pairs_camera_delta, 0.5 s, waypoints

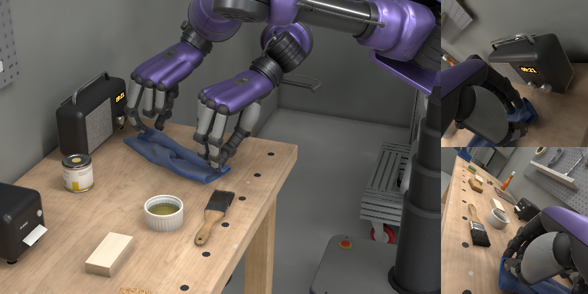R -7 31 1812, -29 93 23, -72 -5 -69, 0, tips 30 76 214, 42 99 219, 9 92 216, -18 75 98, -39 74 89. L -193 -66 1978, -14 91 38, 80 -13 59, 31, tips 26 -53 218, 41 -110 220, 11 -110 219, -17 -71 115, -38 -69 104. Camera 940, 0 -88 -48

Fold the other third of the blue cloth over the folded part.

R: position x=+0 y=+0 z=+0 rotation rx=+0.1 ry=+0.4 rz=+0.0 thumb thumb_x=+2 thumb_y=+34 thumb_z=-16 index index_x=-5 index_y=-22 index_z=-9 middle middle_x=+0 middle_y=-12 middle_z=-7 ring ring_x=+0 ring_y=+0 ring_z=+0 little little_x=+2 little_y=-1 little_z=+1 | L: position x=+0 y=-38 z=-20 rotation rx=+2.7 ry=+0.0 rz=-3.6 grip=-1 thumb thumb_x=+0 thumb_y=+1 thumb_z=+0 index index_x=+0 index_y=-1 index_z=+0 middle middle_x=+0 middle_y=+0 middle_z=+0 ring ring_x=+0 ring_y=+0 ring_z=+0 little little_x=+1 little_y=+1 little_z=+0
